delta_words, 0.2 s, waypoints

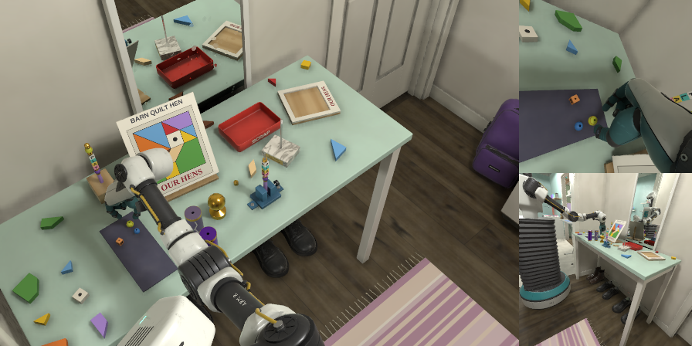R -371 1167 786, 0 100 1, -100 0 1, 15, tips 15 25 124, 15 68 125, 6 43 74, -10 40 66, -21 39 59. Base. Camera 2019, -1 78 62, 100 2 0

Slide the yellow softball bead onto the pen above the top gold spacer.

R down 22 near 1 tipnear 1 open 1t500500500i500500500m500500500r500500500l500500500 B500500500
